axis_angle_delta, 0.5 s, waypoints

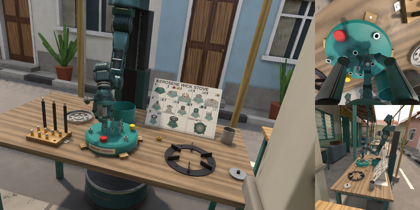R 466 122 124, -3 -2 -100, -78 -62 4, 5, tips 0 -10 151, 10 6 152, -9 5 152. Base. Camera 1279 621 595, -89 -26 -36, -32 94 12

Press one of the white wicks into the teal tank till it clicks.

position: 0.0 0.0 -2.2; gripper: 5.8; thumb: 0.0 3.9 -3.3; index: -4.7 -2.5 -6.0; middle: 4.7 -2.5 -6.0
base: 0.0 0.0 0.0
